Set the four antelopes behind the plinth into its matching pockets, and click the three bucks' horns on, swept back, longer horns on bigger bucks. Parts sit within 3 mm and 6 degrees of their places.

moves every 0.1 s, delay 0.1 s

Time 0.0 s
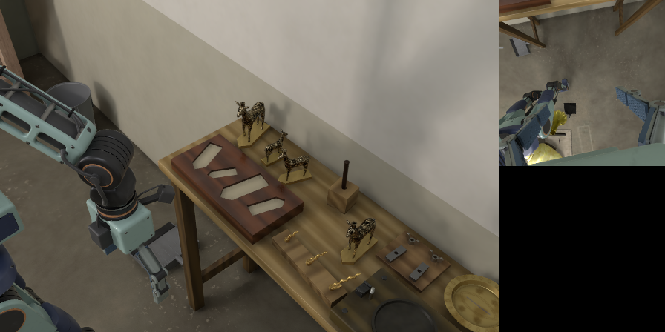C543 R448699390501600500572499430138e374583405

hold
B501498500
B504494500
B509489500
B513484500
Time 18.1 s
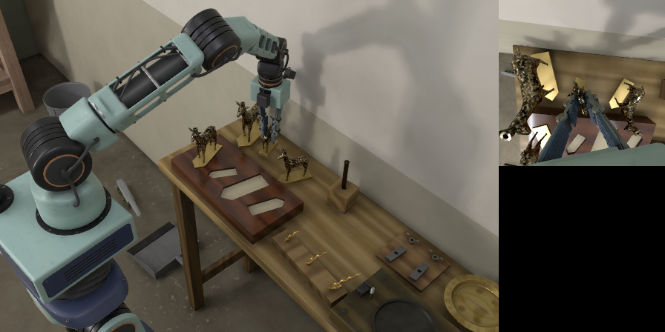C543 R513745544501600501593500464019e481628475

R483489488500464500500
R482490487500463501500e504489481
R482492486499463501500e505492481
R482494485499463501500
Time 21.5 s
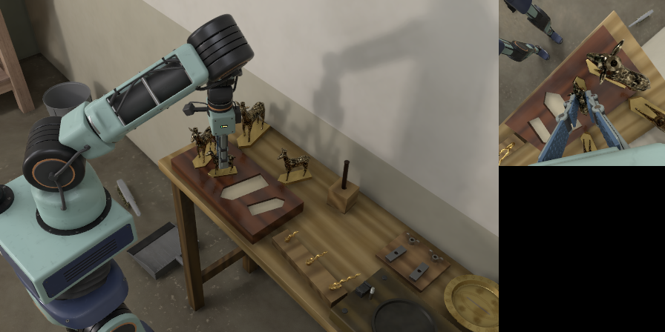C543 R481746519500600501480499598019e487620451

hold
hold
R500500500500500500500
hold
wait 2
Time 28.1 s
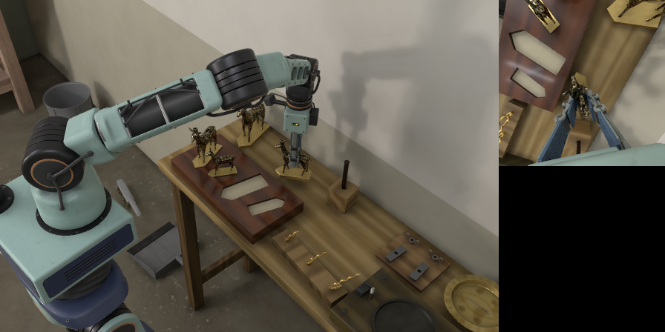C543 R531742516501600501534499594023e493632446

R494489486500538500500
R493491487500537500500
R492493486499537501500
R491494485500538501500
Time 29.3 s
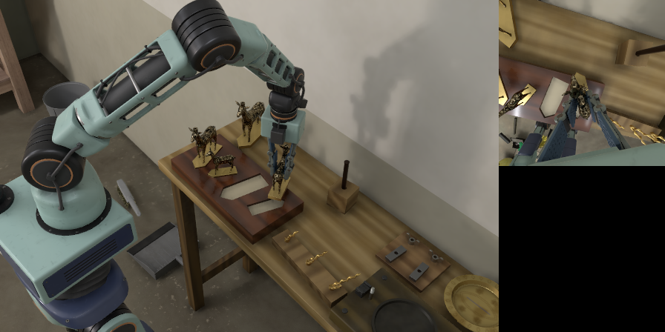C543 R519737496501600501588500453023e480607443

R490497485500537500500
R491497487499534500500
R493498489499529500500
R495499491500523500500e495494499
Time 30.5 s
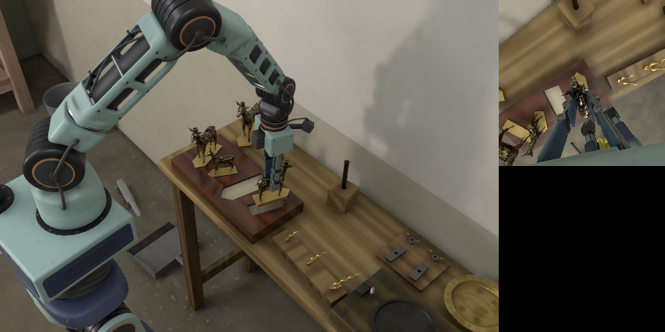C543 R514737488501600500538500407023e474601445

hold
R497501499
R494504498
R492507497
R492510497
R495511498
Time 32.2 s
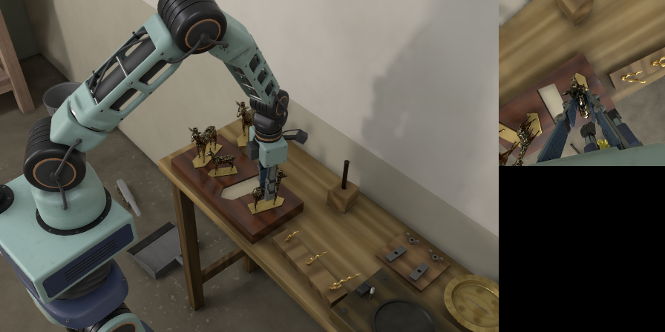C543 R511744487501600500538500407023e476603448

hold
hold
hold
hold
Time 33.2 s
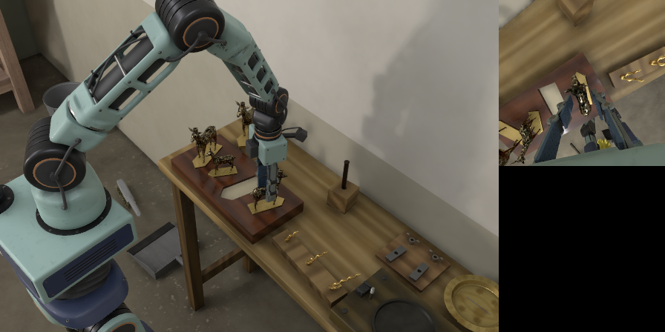C543 R510741488501600500538500407049e473600447

R491470522500497500500
R490471532500496500500
R491475543500495501500
R492481552500493501500
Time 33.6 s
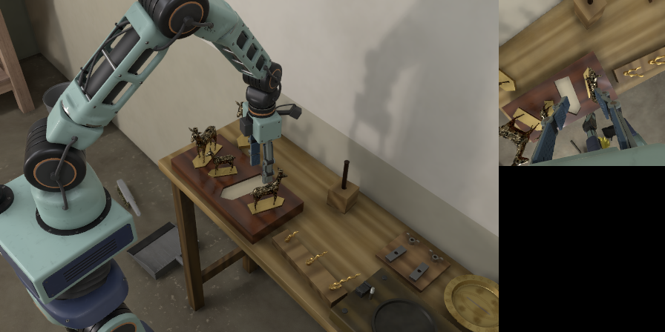C543 R506728499501600500542500409060e468596451

R493487556500492500500
R494490559500492500500e504515527
R494491559500493500500e506518528
R495492560501492500500
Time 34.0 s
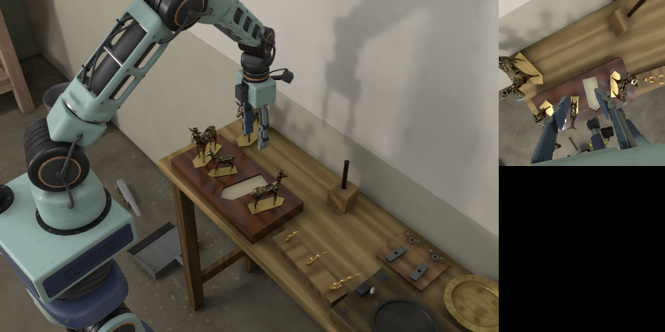C543 R503722524500600500552500415060e469602463

R496493561501489500500
R497497559501487500500
R498501558501485500500
R500504555501484499500
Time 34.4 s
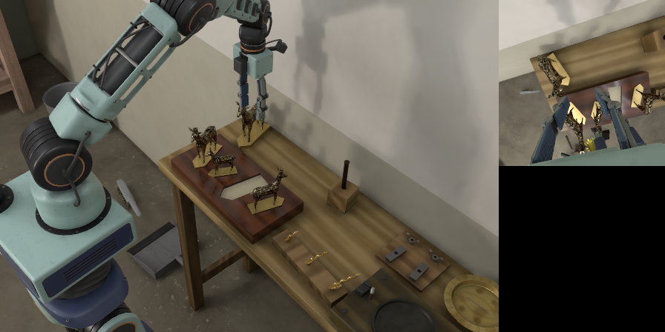C543 R502720550499600500566500425060e470615479

R501506546501485499500
R501506535501487499500
R502504522501491499500
R502502513501495499500
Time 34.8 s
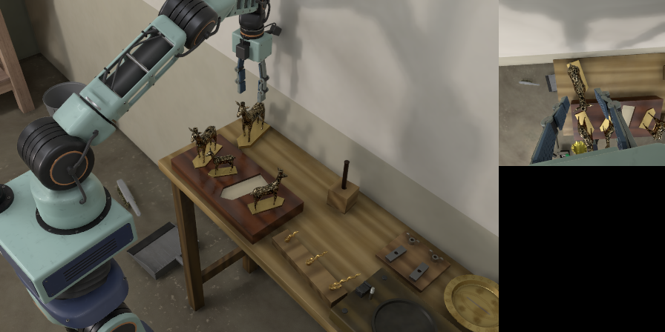C543 R502723568500600500580500440060e469628491

R501500506501497500500
R501500502
hold
hold
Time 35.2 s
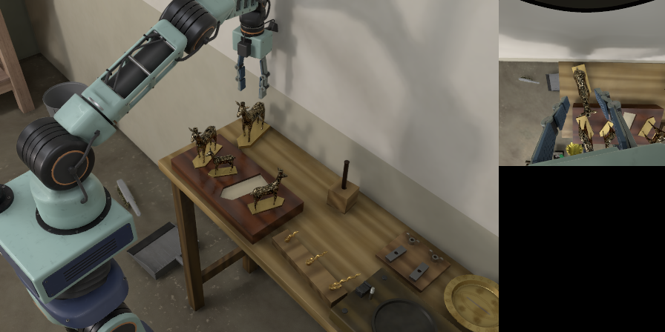C543 R502723570500600501583500444060e469630492

hold
R500505500
R500511500
R500520500
R500527500
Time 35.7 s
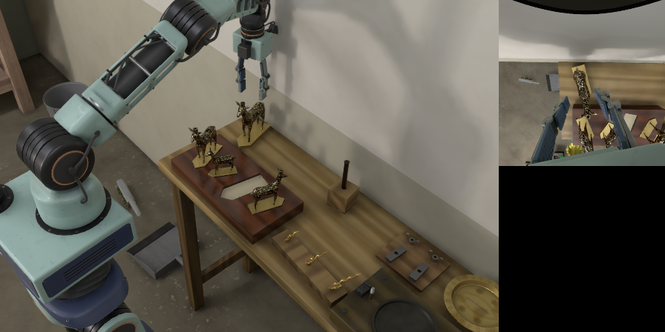C543 R502726570500600501582500443060e469632492

R500532500
R500533500
R500529500
R500526500500500499500
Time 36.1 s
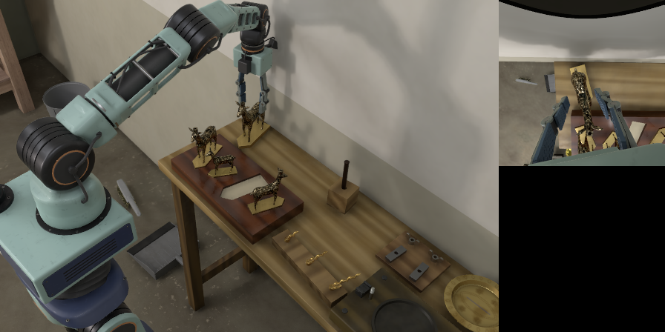C543 R502740570500600501582501443061e470639494

R500518500e503511501
R500511500500500500460
R501504500500500500460
R500501501500500500460
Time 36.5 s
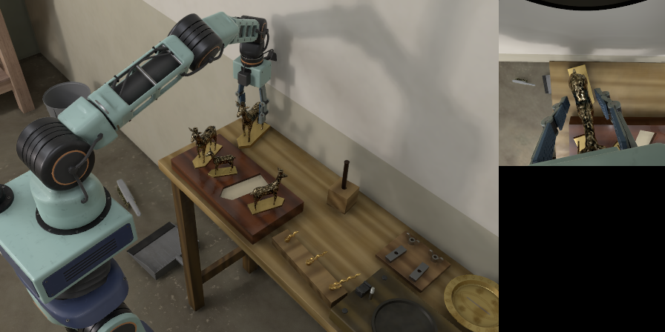C543 R502747570500600500582500443058e471643495

R499500501501500500460
R500500500501500500460
R499500500500500500490
R499500500500500500490
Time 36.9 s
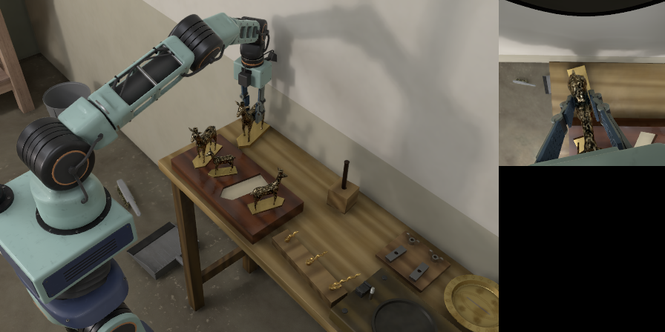C543 R502747570501600501582500443033e471643495

R500497499500500500490
R501494498
R504487492
R509478486
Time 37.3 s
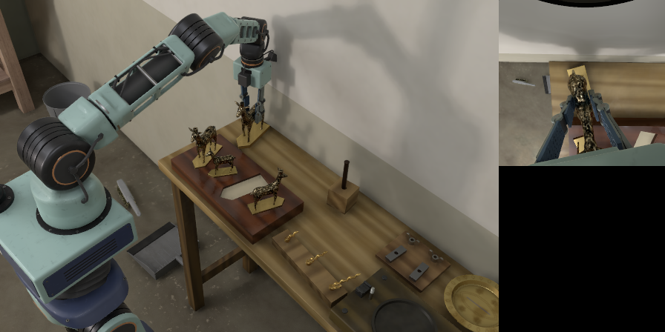C543 R503746569501600500583500444032e472640493

R513472476500501500500
R513469468500502500500
R512472457500503500500
R509477450500505501500
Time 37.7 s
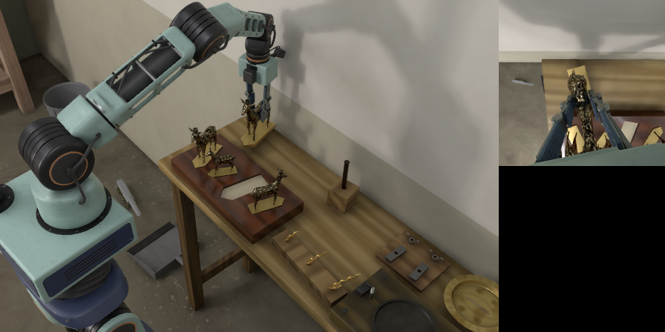C543 R508734556501600501581500441032e475626482

R504485444499507501500
R499490442499509500500
R492495442499512500500e497469465
R488497440499514501500e493470466
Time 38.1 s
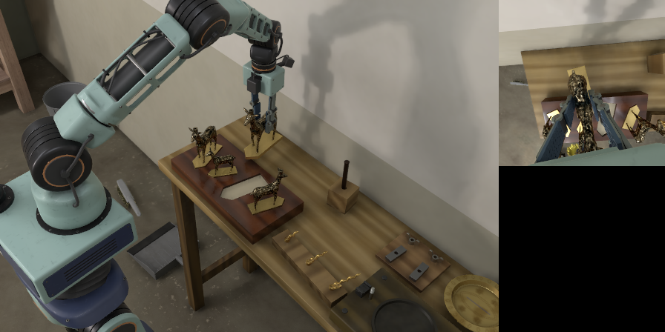C543 R508731531501600502572500431032e475610465

R485497441499514501500e488471471
R484497446499515501500
R485498455499514501500
R487498464499511500500
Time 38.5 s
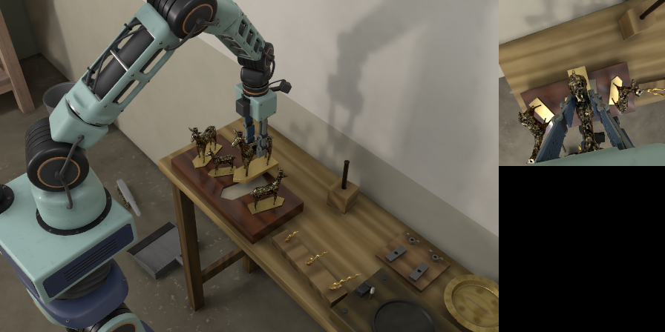C543 R502731510501600502557501418032e469598453

R491498476499508500500
R494498486499505501500
R498498494
R499498497
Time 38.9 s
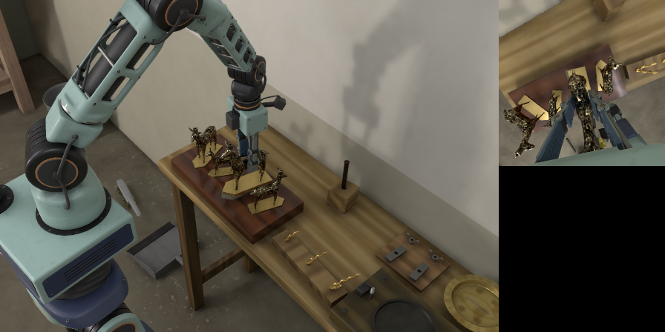C543 R499731500500600501548501412032e466595451

hold
hold
hold
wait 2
R499499502
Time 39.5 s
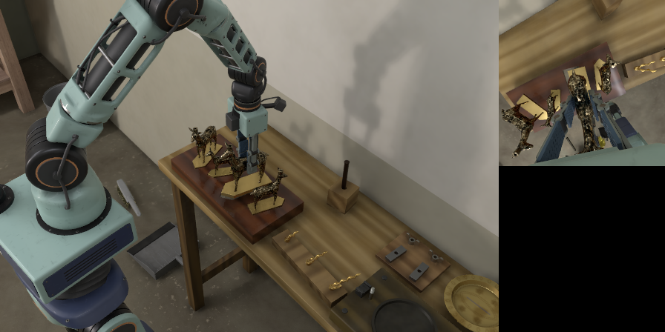C543 R499731500500600501548500412032e466595451

R498501505500500499500
R497503508
R495505510
R497507509
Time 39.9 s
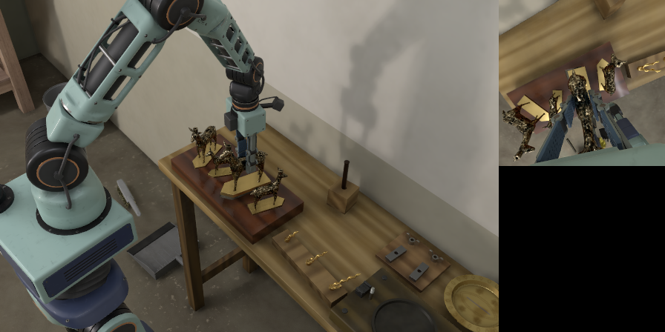C543 R497734503501600500548500412032e467596454

R498508506501500499500
R499507502
R499507500
R500504500
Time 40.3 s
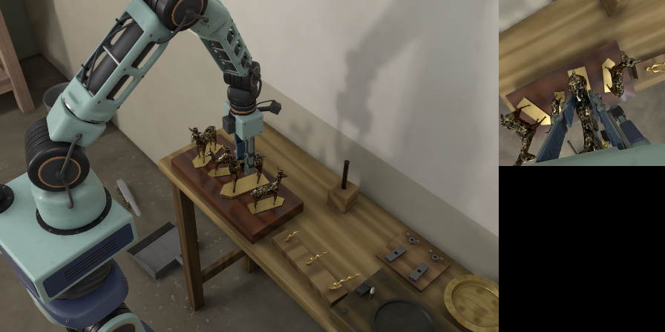C543 R497738505502600501548500412033e468598457

R500502500
hold
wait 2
R500498500
hold
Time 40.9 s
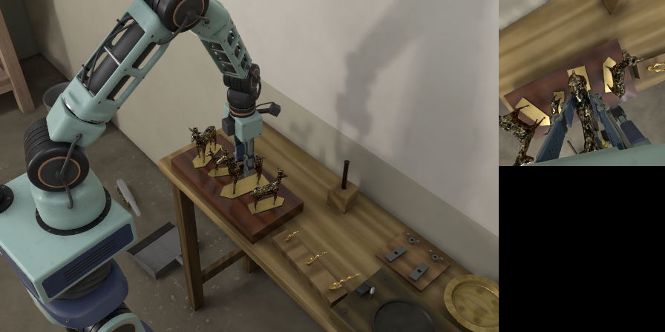C543 R496739504502600501548500412032e468599457

hold
hold
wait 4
R500500500500500500521
hold
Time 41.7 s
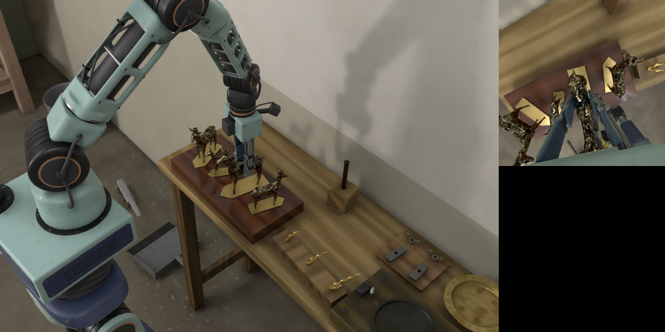C543 R496739504502600501548500412033e468599457

hold
hold
hold
R500497500
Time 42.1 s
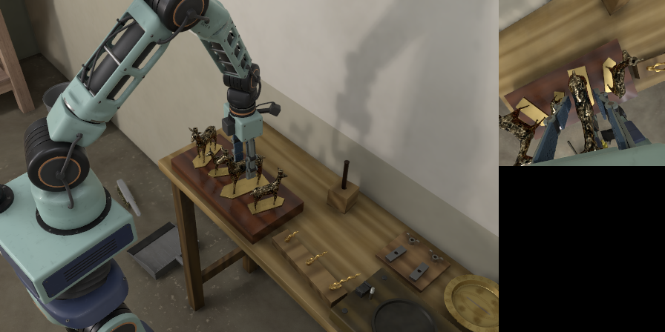C543 R497738505502600501548500412054e468599457

R501492500
R502482499
R502474496500500500476
R505473490
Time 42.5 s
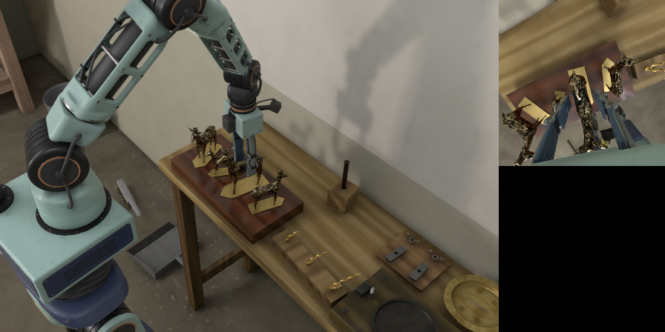C543 R497733504502600501548500412054e465595454

R511478482501500501500
R517486472501499502500
R523496463502499502500
R526508457502499502500
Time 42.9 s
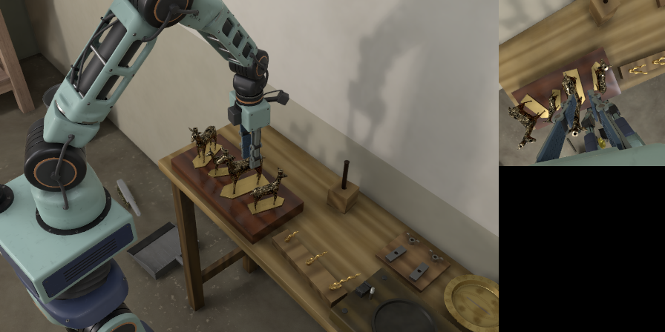C543 R503725495501600503549502413030e464591444

R530516452503499502500e519511467
R530520452505498503500e523517460
R531521451507497504500e526524451
R529523454511496507500
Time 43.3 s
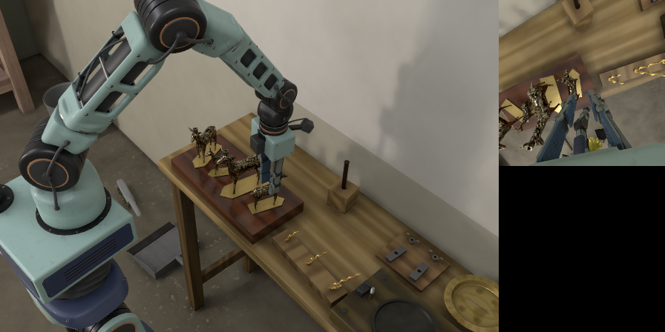C543 R516732474497600509551509414030e474599426

R526523459514494509500
R522522465515494510500
R516518473513494509500
R510513483510496507500
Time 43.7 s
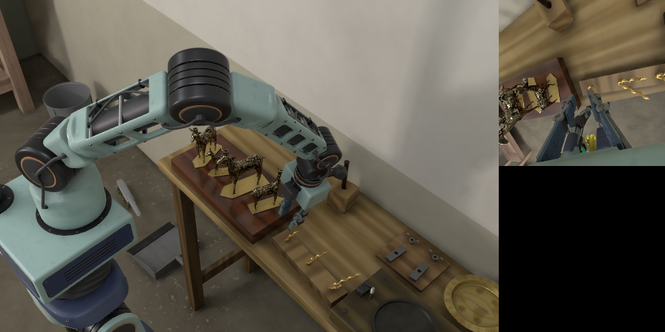C543 R526741457481594528554533423030e484619402

R506507491506498504500
R503504496503499502500
hold
hold
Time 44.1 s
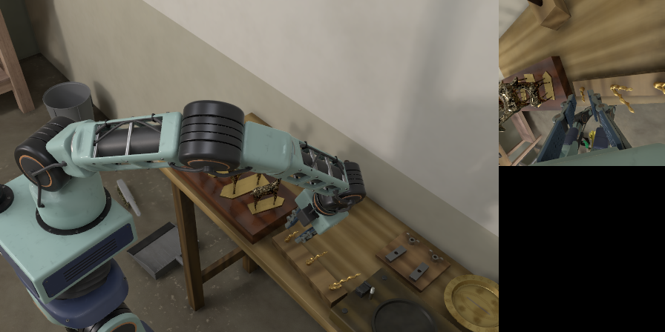C543 R529744453475590535554543428030e485625398

R500500500
hold
hold
hold
R499503501
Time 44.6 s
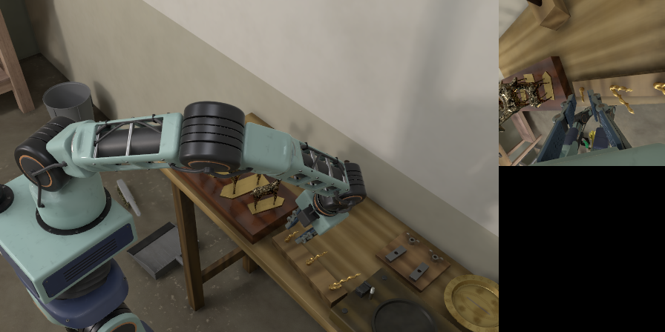C543 R529744453475590535555543428030e485625398

R498508503500499500500
R496514506
R495518507
R494519508
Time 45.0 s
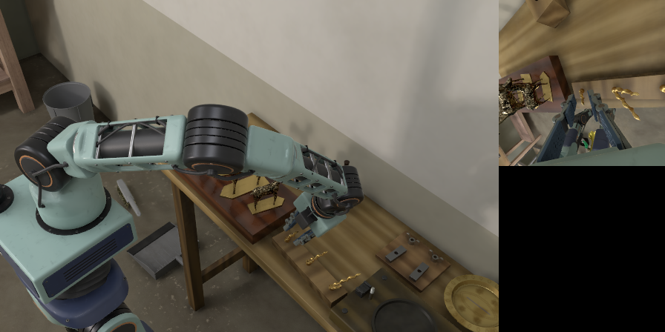C543 R527750455474590534555543428030e487628399

R494518507500500500490
R496514505
R498508503
R500503502
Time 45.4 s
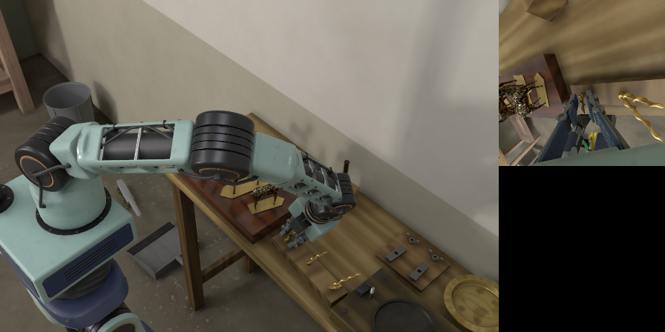C543 R525756457474590534555543428020e489631400

hold
R500501500
R500500500500500500480
hold
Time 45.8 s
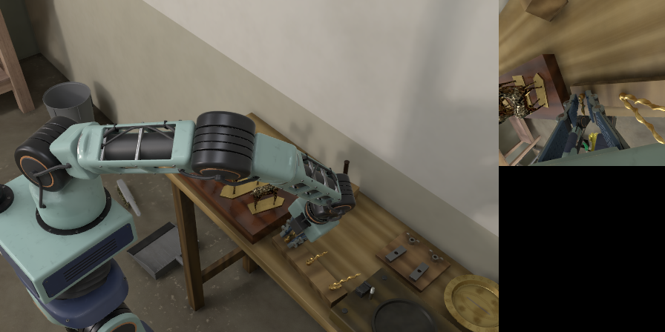C543 R525756457474590534555543428018e489632400

R500500500
hold
hold
hold
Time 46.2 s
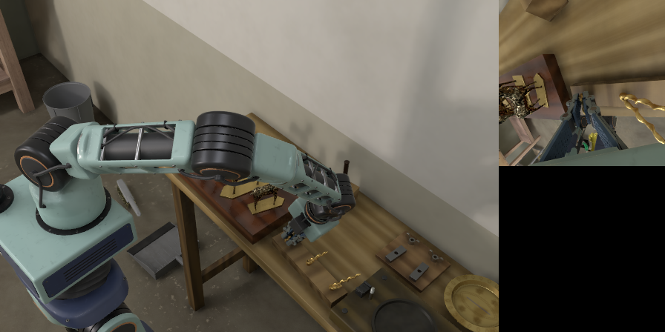C543 R525756458474590534555543428008e489632400

R500500500
R500497500
R500493500
R500491500
R500492500
R500496500
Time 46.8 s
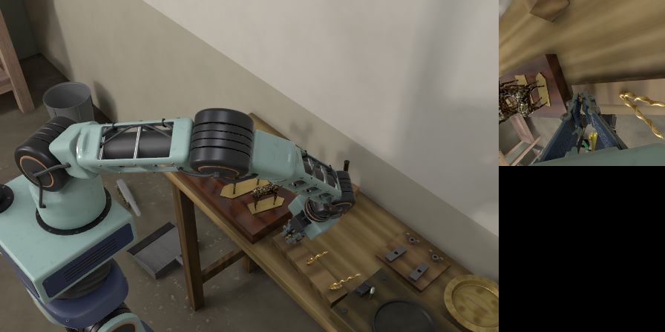C543 R525753457475590534555543428008e488629400

hold
R500500500
hold
R500499500
R500498500
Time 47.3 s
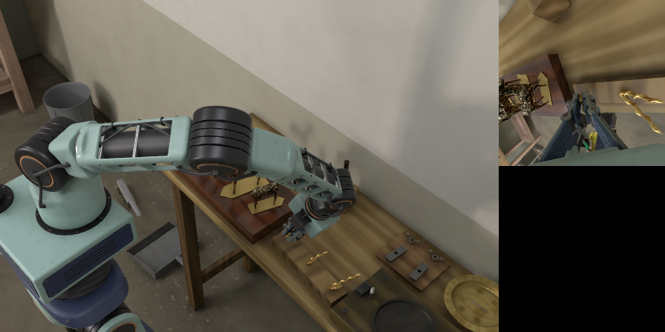C543 R525753457474590534555543428008e488629400

R499495501500502500500
R499491504500507500500e495492497
R499487506499512500500e492486497
R498483509499518500500
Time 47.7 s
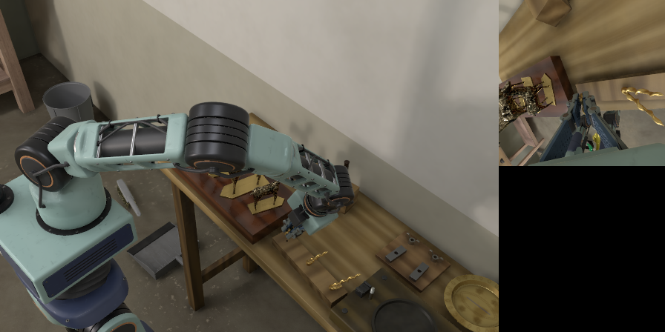C543 R525749459478591536548542423008e486625399

R497480513500524500500
R496478517500530500500
R497477518500533500500
R497477518500535500500
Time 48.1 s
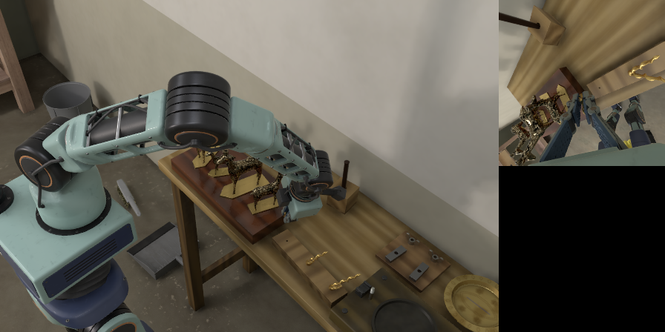C543 R524740466496591542511542410008e478611402

R496477518500535500500
R495477518500535500500
R496477519500535500500
R496477519500535501500
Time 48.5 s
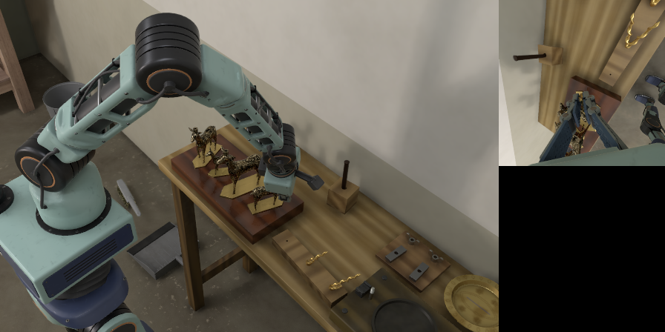C543 R522728475520591537458542420008e468595415

R496479518499534501500
R496482516499530501500
R496486514500524500500
R496489512500521500500
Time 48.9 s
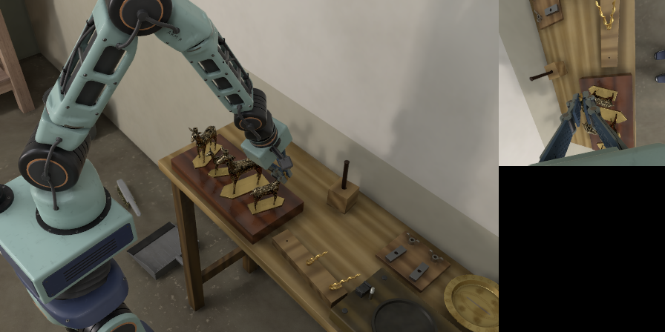C543 R520722481532591527430542441008e456585437

R496491513499519500500e475492541
R496491515499518500500
R497494511500515500500
R497497509500510500500
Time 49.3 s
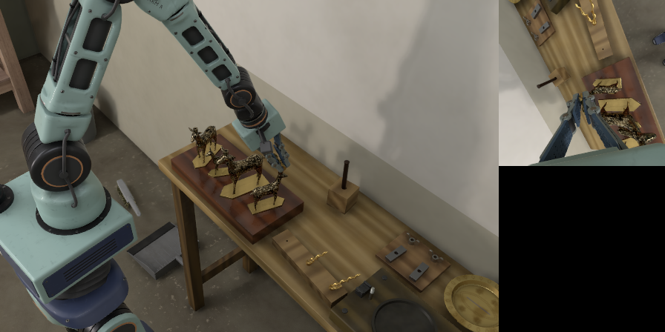C543 R519718486537591518417541462008e445583453

R498499506500505500500
hold
R500500500500501500500
hold
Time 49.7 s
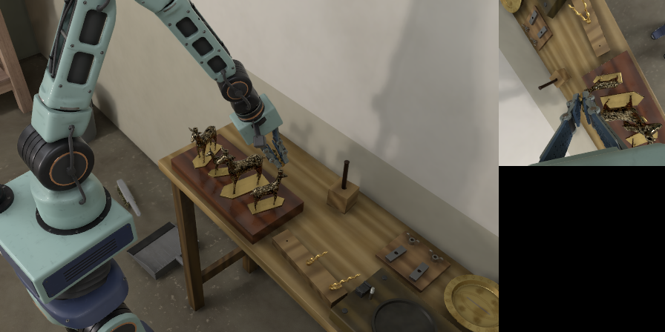C543 R518717488538591516416542466008e443583457

hold
hold
hold
R499502502
R499505504
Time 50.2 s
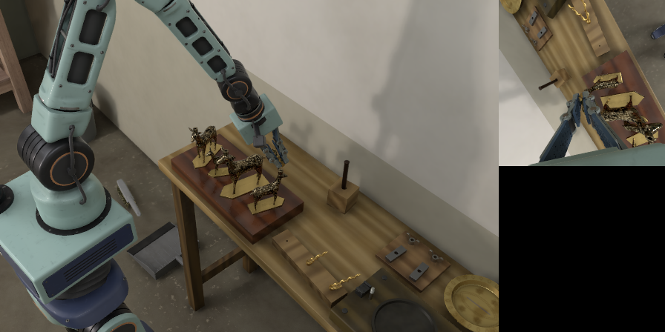C543 R518718488538591516416541466008e443583457

R499508504
R499510504
R499510503
R499510501
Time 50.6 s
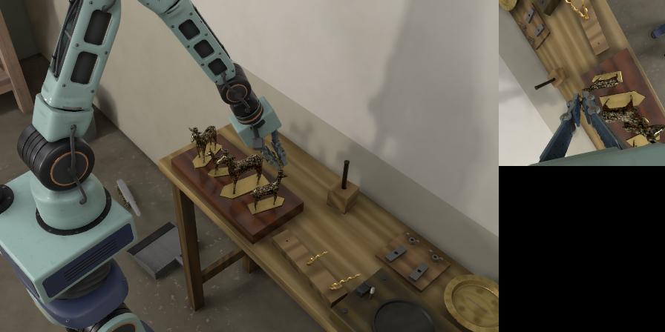C543 R517722490538591516416541466008e446585459

R500508500
R500508499
hold
hold
